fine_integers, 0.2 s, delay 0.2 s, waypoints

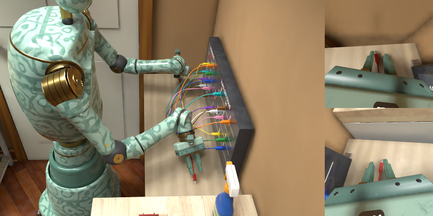R 514 -303 48, 21 -67 -72, -96 -29 -1, 27. L 557 355 46, 25 67 -70, 93 -36 -1, 27. Base. Camera 257 -1037 1026, 11 74 -66, 99 -12 4
51406,-30335,4758,20551,-15306,8487,2681,55728,35535,4559,-20998,-14418,-8701,2681,0,0,0

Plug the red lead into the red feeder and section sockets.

51410,-30335,4757,20552,-15310,8488,2681,55659,35600,2990,-21024,-14405,-8698,2681,34,-2,-5
